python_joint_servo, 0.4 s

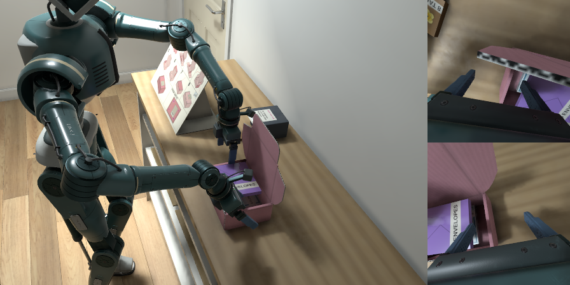R joints 77 65 -97 94 -110 36 -160, 569 -331 105, 57 19 -80, 32 -95 0, 106. L joints 92 -9 -117 53 -71 71 -102, 514 -68 97, -1 1 -100, 34 -94 -1, 99. Torso joints 487. Base. Camera 464 -1152 989, 1 79 -62, 100 2 4
right.servo_j([1.350, 1.128, -1.696, 1.642, -1.912, 0.631, -2.793])
right.gripper.move(0.106)
left.servo_j([1.601, -0.158, -2.034, 0.931, -1.246, 1.235, -1.777])
left.gripper.move(0.099)
torso.move(0.487)
base.move(0.000, 0.000, 0.000)

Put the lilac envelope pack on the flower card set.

right.servo_j([1.292, 1.097, -1.706, 1.597, -1.932, 0.565, -2.791])
right.gripper.move(0.107)
left.servo_j([1.543, -0.175, -2.052, 0.890, -1.271, 1.192, -1.790])
left.gripper.move(0.100)
